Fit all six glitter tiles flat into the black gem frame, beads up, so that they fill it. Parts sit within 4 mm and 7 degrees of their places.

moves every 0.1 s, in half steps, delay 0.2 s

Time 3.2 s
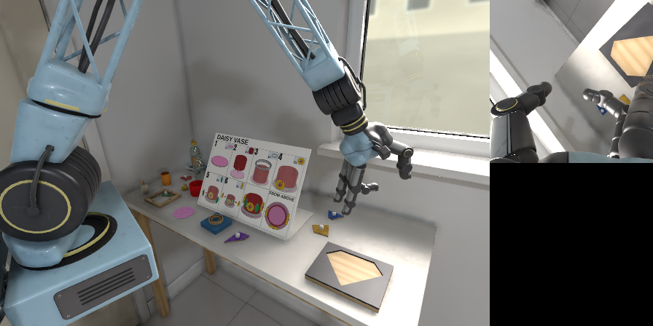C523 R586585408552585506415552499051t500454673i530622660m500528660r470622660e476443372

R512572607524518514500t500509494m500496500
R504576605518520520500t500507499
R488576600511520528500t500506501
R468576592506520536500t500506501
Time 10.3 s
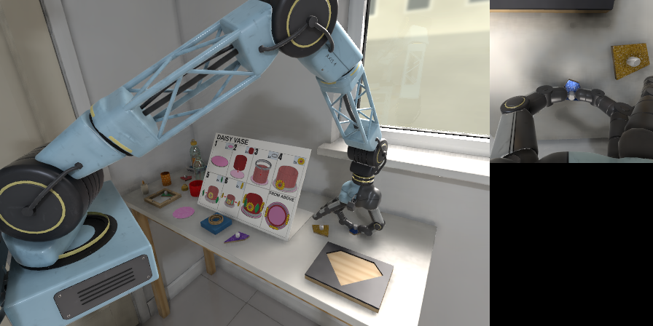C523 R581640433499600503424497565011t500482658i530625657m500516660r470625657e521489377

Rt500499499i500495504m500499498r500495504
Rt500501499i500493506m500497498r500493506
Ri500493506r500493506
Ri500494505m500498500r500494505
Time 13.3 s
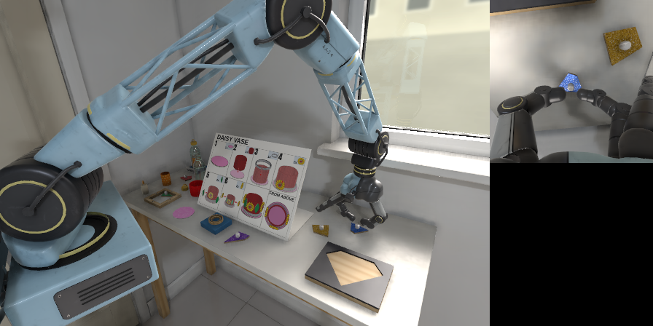C523 R583634435500600505431497572017t500479657i530623658m500519660r470623658e519486378

R499502498
R499506498501500502500
R498510496
R498512496
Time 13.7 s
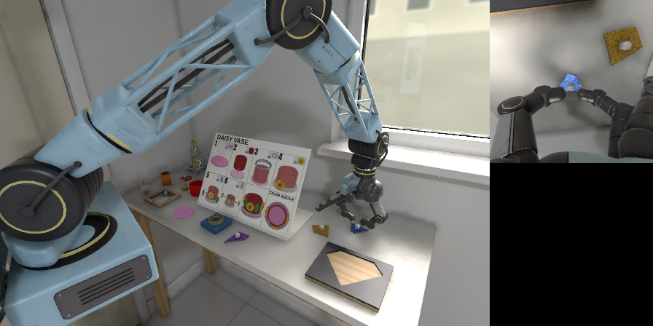C523 R583635435500600505431497572018t500478657i530625657m500519660r470625657e519486378

R496512497
R497512499
R500514500
R500514500
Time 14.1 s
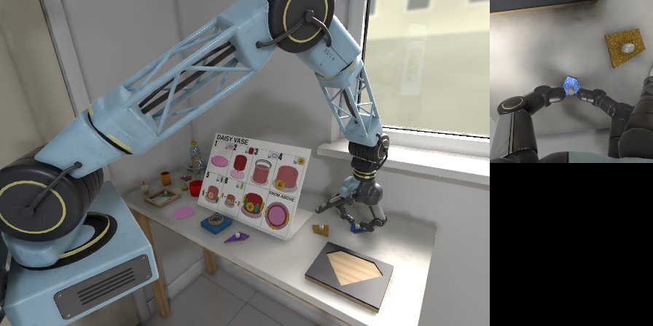C523 R583637435500600505431496572018t500478657i530625657m500519660r470625657e520487378

R501512502
R505508504
R506508506
R506510506
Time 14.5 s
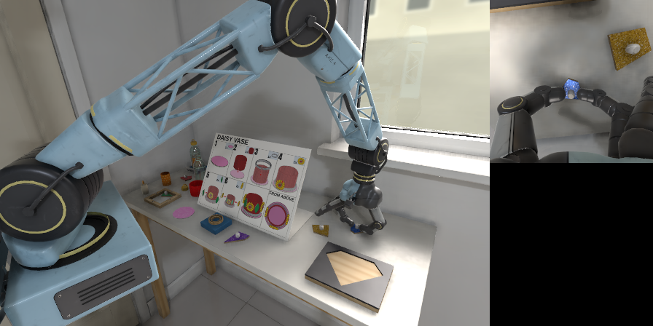C523 R583640435500600505431496572018t500478657i530625657m500519660r470625657e521489378

R500500500t500500501
hold
hold
hold
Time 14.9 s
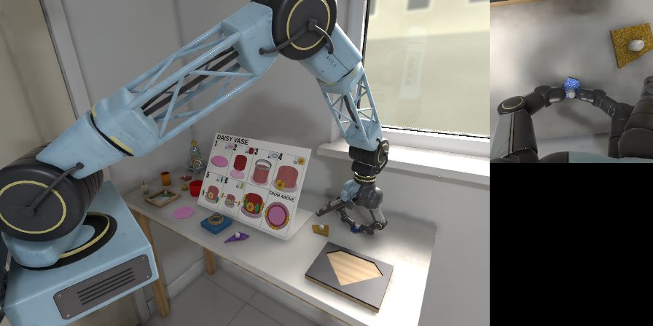C523 R584640435500600505431496572017t500479657i530625657m500519660r470625657e521490379

Rt500499501
hold
Rt500500501
Rt500504500m500496500
Rt500505500m500495500
hold
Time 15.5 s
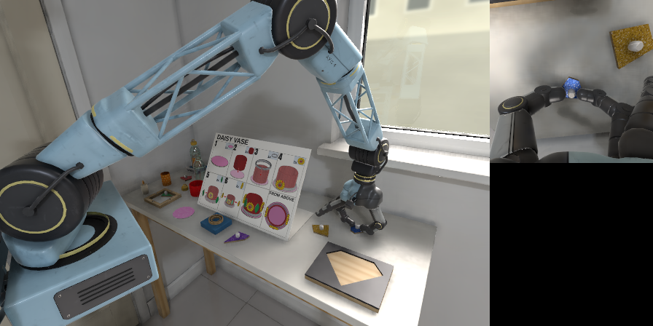C523 R584640435500600505431496572017t500479658i530625657m500519660r470625657e521490379

Rt500504500m500501500
Rt500499500m500498499
Ri500495504m500497499r500495504
Rt500499500i500493506r500493506
Ri500493506r500493506
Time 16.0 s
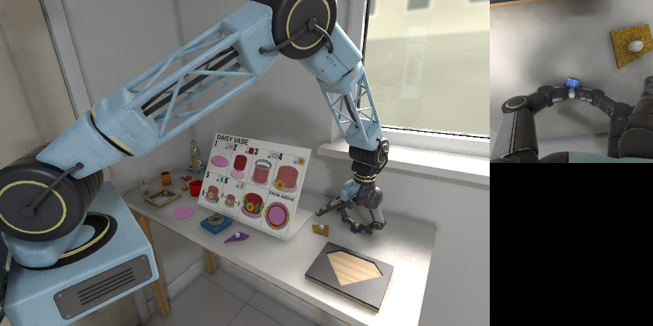C523 R584640435500600505431496572011t500483657i530625657m500517660r470625657e521489379

R499494498i500494505r500494505
R499486498t500501500i500495504r500495504
R499470498501504497500i500496503r500496503
R500456496502510495500
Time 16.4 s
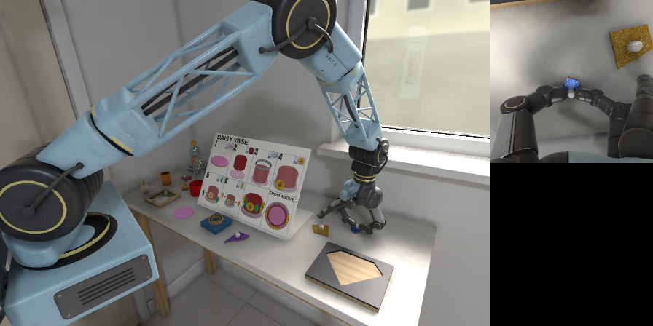C523 R583639435500600505431496572010t500482658i530617664m500515660r470617664e521489379

R501452490503524489500
R502458483504536482500
R499468478508548477500
R499472473512554475500
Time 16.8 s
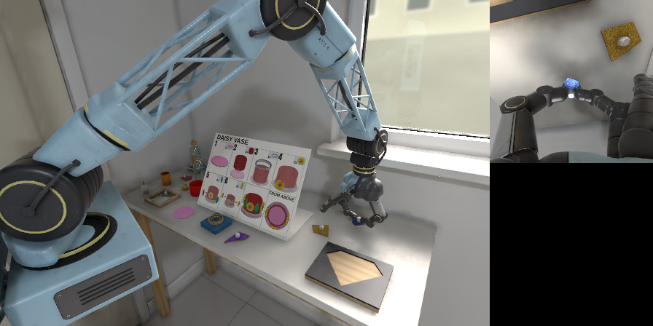C523 R584631434506600506439498579010t500482658i530614666m500515660r470614666e517482378

R499478469516558475500
R498480467519560476500
R497482465523560479500
R499480464526560481500
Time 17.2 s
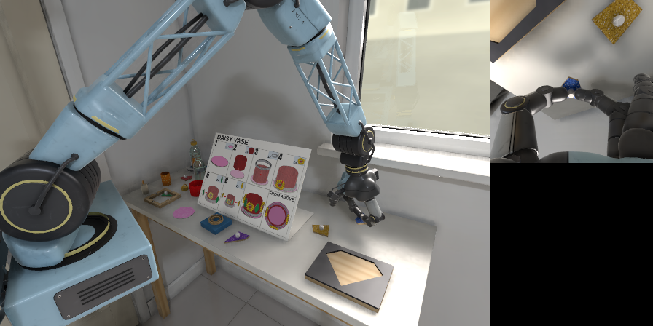C523 R584626428525596510473497596010t500482658i530614666m500515660r470614666e506471384

R498482462528560485500
R493482463529560491500
R492484459530560497500
R493486458531560504500
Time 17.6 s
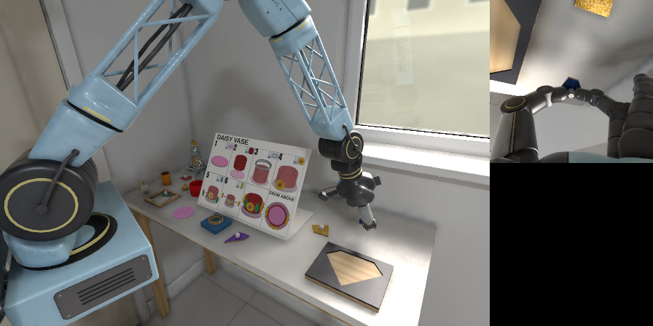C523 R584622421541590513514479597010t500482658i530614666m500515660r470614666e497464389

R493490458530558509500
R492492459530558513500
R488496457526558518500
R488498457524558523500
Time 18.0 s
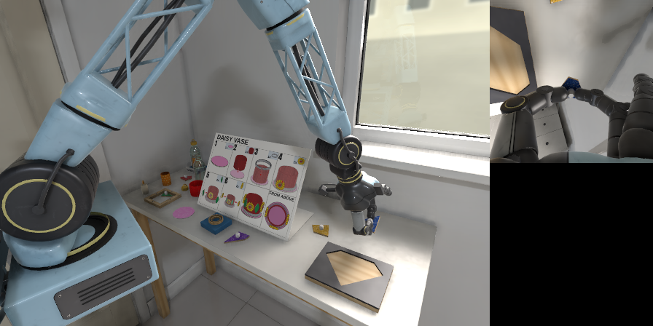C523 R583620413544589515553461576010t500482658i530614666m500515660r470614666e496460384

R487500459520558525500
R489502458517560527500
R487502459512560530500
R486502462505560531500
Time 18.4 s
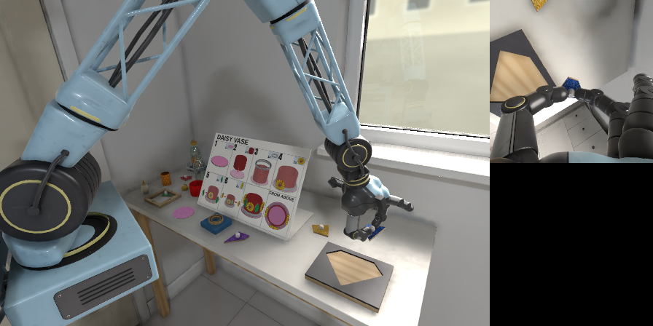C523 R580620404535593513583463540010t500482658i530614666m500515660r470614666e496458377

R484504461501560531500
R483508464496560530500
R483514464493556529500
R487520468490550524500
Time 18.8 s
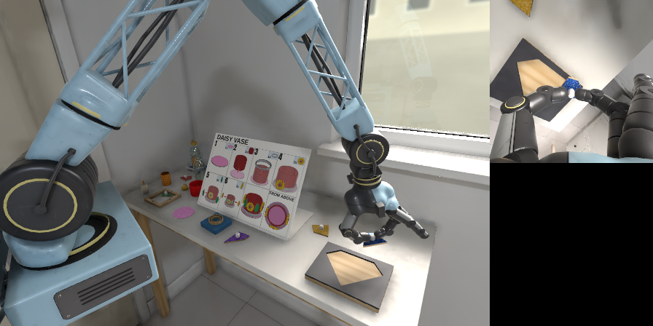C523 R577620396519598506598481499010t500482658i530614666m500515660r470614666e495460385

R490534473492538518500e519546556
R493544483493524513500
R495544491495512507500
R498532496
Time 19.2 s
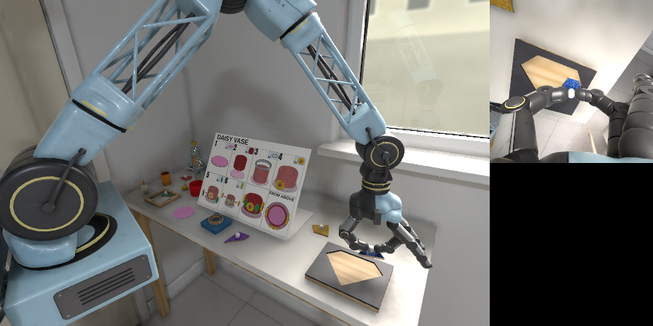C523 R574626390504600497595496468010t500482658i530614666m500515660r470614666e497467397

R498516501
hold
R500500500
hold
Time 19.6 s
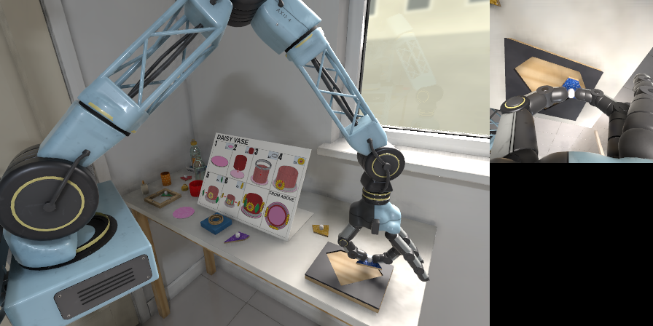C523 R574631389501600495594497465010t500482658i530614666m500515660r470614666e500473400

hold
R502500499
R504504503
R507506505
R507508505
R504510503
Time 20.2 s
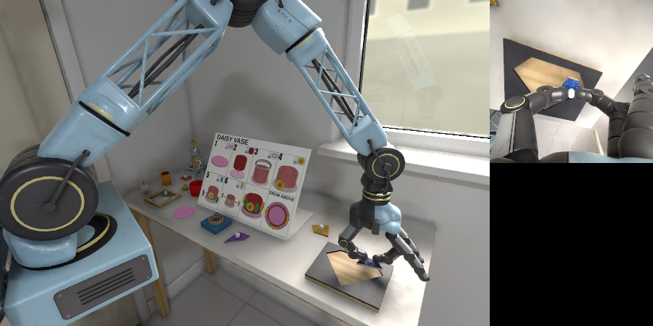C523 R574632389502600495594497465010t500482658i530614666m500515660r470614666e501473400

R500512500
R500512500
R500512500
R500512500
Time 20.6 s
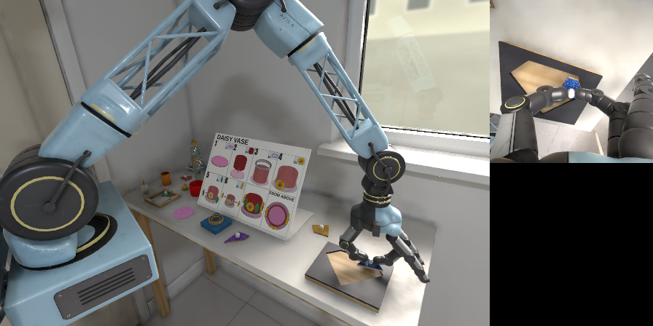C523 R575634390502600495594497465010t500482658i530614666m500515660r470614666e502475401

R500512500
R500508500
R500506500
R500504500
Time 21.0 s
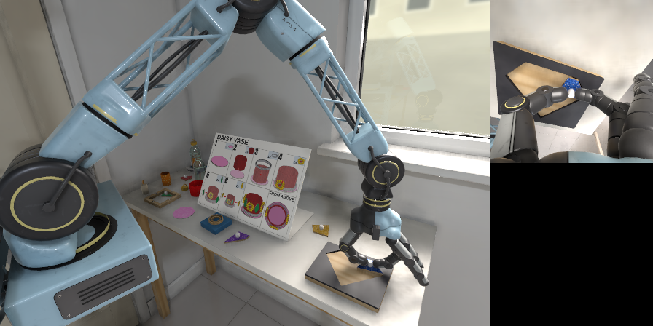C523 R575636390502600495594497465010t500482658i530614666m500515660r470614666e503476401

R503506501500498500500
R503508501
R503510501
R500498500
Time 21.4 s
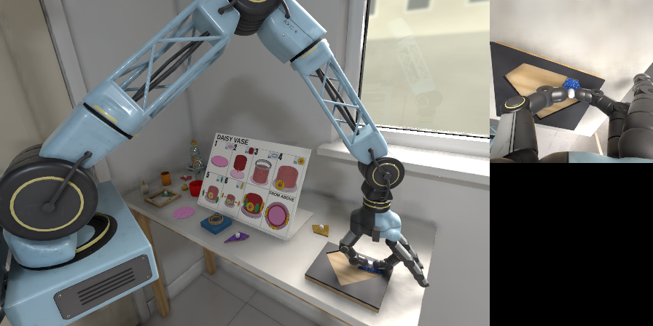C523 R575637390502600495594497466010t500482657i530614666m500515660r470614666e504477401

R500498500
hold
hold
hold
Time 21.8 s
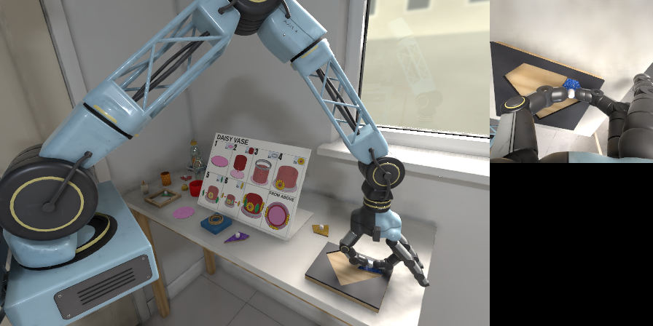C523 R575637390502600495594497466010t500482658i530614666m500515660r470614666e504477401

hold
Rm500499500
Rt500501500m500499500
Rt500499500m500501500
hold
Rt500498500m500502500
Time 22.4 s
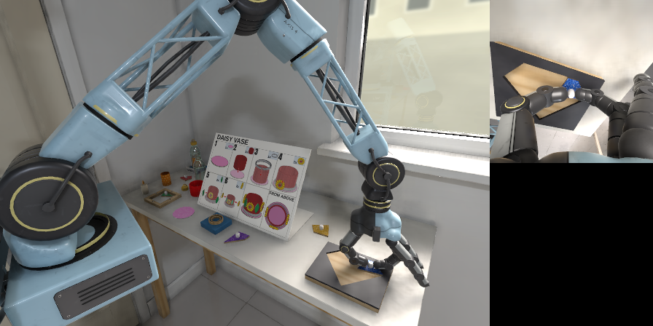C523 R575637390502600495594497466012t500481658i530614666m500516660r470614666e504477401

Rt500498500
Rt500497500m500502500
Rt500497500
Rt500497500
hold
R500496500t500498500
R500488500
R499472503501500497500t500500501i500503498m500501500r500503498
R498454505t500501501i500507495r500507495
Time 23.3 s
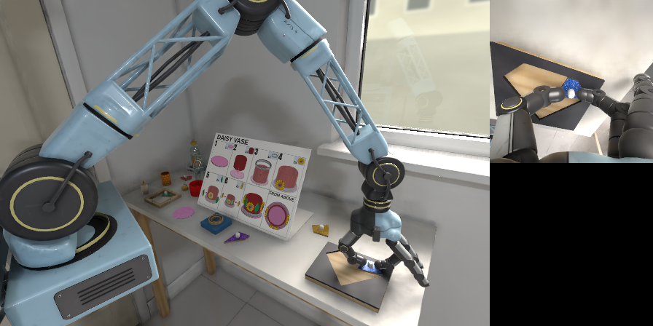C523 R575637390502600495594497466018t500477657i530614666m500518660r470614666e504477401

R491436516502496495500i500508493r500508493
R480422534505490488500i500507494r500507494
R467412552507482480500t500501500
R458406566507478476500i500503497r500503497
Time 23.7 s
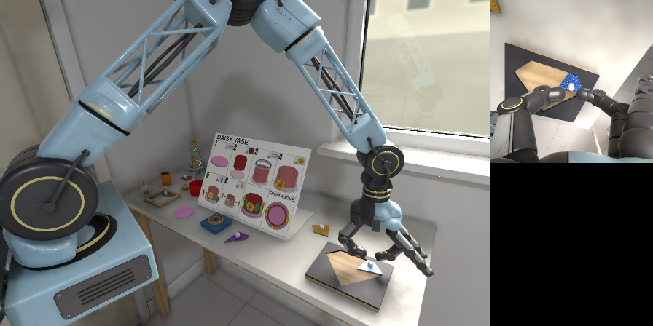C523 R575629391504600496594495467018t500477658i530620661m500519661r470620661e499471400

R453406578509476475500i500505496r500505496
R450408584508476473500
R448408585510474472500
R446410590508472473500
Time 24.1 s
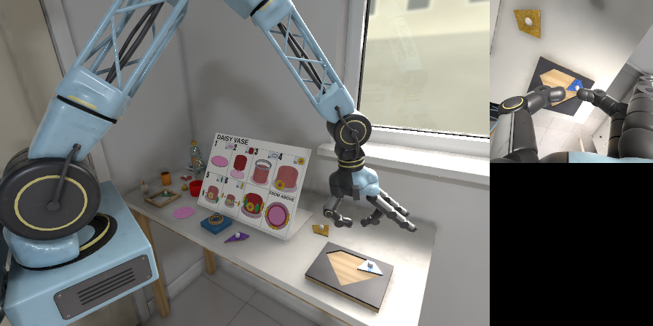C523 R567611404520598503596481480018t500478658i530620661m500519661r470620661e481453396

R448410589506472474500
R448414594506472474500
R445416596507472476500
R445418596506470478500
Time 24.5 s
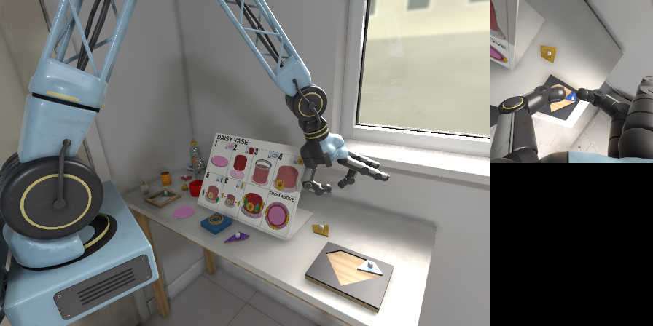C523 R557592422537592514593463496018t500478658i530623659m500519661r470623659e460440390

R443420597506470481500
R440426599506468481500
R436430600504468482500
R432436602504466482500
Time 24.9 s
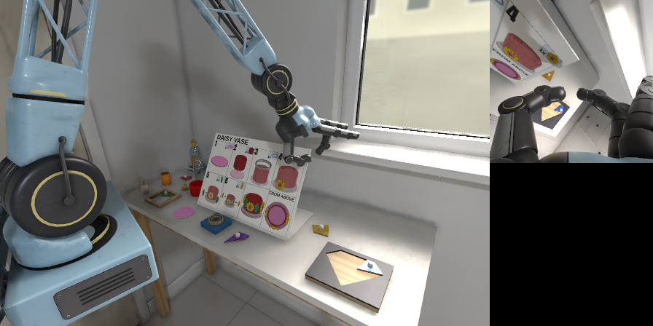C523 R546575441547584527585449513018t500478658i530623658m500519661r470623659e443433384

R426440608503464485500
R420448604503464485500
R415458600503464485500
R411468600501464486500
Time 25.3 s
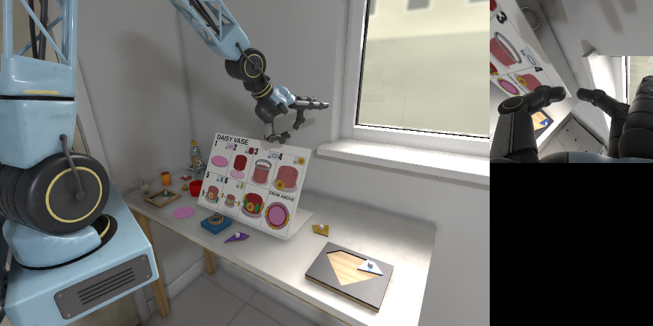C523 R532562462549577540573438530018t500478658i530623658m500519661r470623659e432430380

R406476599501464486500
R399484595501464486500
R394492589500464487500
R391500584498464488500
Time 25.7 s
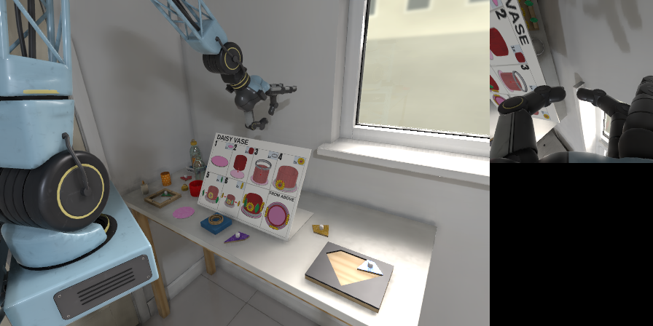C523 R514555482546572552556431546018t500478658i530623658m500519661r470623659e426429380

R389508580498464488500
R386518575499464489500
R380524569497464490500
R382530564495464491500
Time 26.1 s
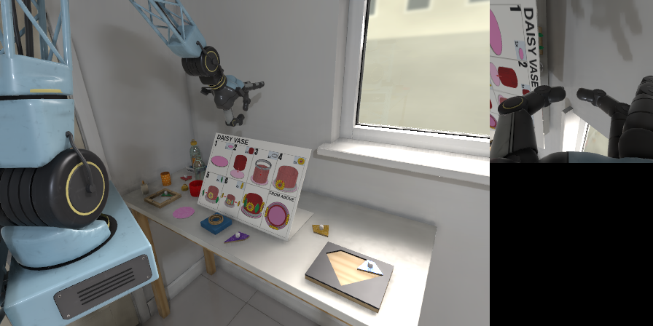C523 R493554499538569562536427558018t500478658i530623658m500519661r470623659e422429383

R378536561493464490500
R382542559491464491500
R382546559491464491500
R387552556489466492500
